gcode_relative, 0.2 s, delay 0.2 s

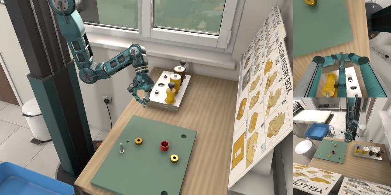R 395 54 113, 1 -1 -100, -74 67 -1, 6, tips 0 -12 151, 9 5 152, -10 6 152. Base. Camera 793 -720 810, -35 71 -61, 90 44 -1

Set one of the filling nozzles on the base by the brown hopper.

G91 G1 X-2.8 Y45.0 Z1.6 A0.0 B0.0 C0.0 S0.0
